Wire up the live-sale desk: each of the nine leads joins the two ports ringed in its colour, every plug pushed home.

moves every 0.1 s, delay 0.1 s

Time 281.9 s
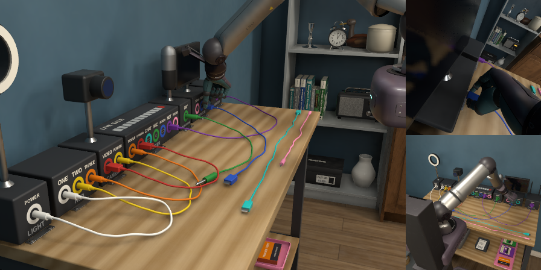C519 R508588592474596513539498592007t514531624i515561625m507545563r489543556l478542551e570478535

Rt505522492i505476490
Rt505525491i505474488
Rt505524491
R496499498t506528488i506470485
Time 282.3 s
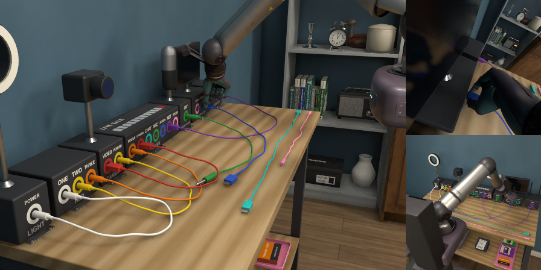C519 R508589592474596513539498592006t513532624i515561625m507545563r489543556l478542551e570478535

R494499498501499500500t507531486i507468483
R492499498502499499500i507467483
R490499498504499499500
R488500498504499499500
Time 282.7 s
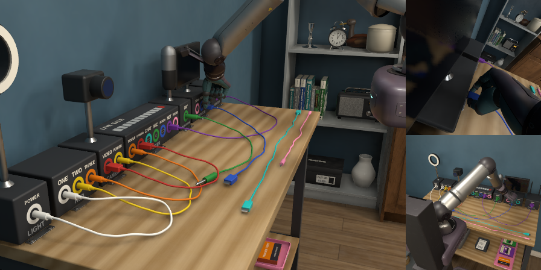C519 R507588592476596515539496592005t513533624i515561625m507545563r489543556l478542551e570478535

R487500497
R486501497502499500500t507531486i507467484
R487501497501499501500
R488502498499499502500
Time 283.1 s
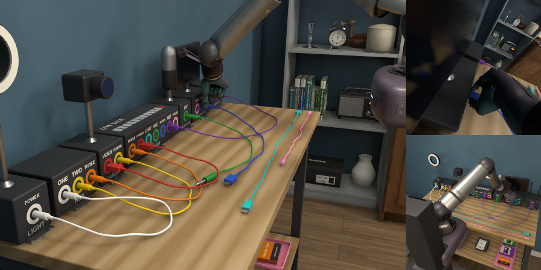C519 R506588592477596518540492592004t509536622i515563626m507545563r489543556l478542551e567480534

R490501497494499504500
R491500497490499505500
R492499497
R492499497497498502500
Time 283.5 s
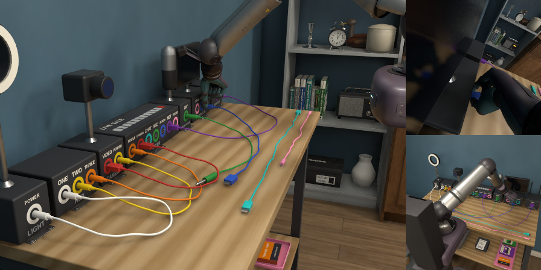C519 R506588592475596512540499591002t506538621i515564626m507545563r489543556l478542551e569480535

R495500498501498501500
R498500499503498500500
R499500499
hold
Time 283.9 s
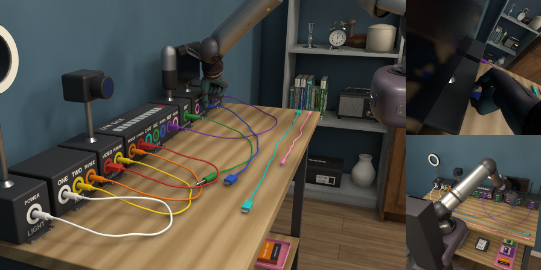C519 R506588593475596513539498592002t506537622i515564626m507545563r489543556l478542551e570479536

hold
hold
R500500499t506515495i503481493
R502499499t500501500i500500501
R503499499t500498500i500502500
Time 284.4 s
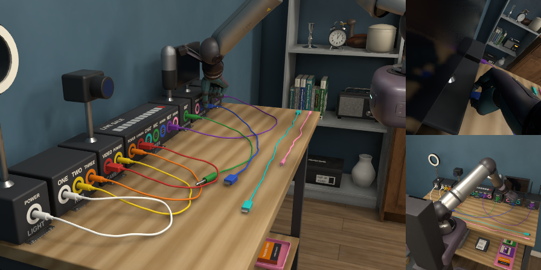C519 R506588593475596513539498592003t506537622i515564626m507545563r489543556l478542551e570479535

R504499499t501496500i500504500
R508500499t503493501i500505499m500500502r500499502l500499501
R512501499499499501500t507491502i500503499m500497504r500500504l501497503
R515501498t506494502i500500499m499498507r500499503l500499504
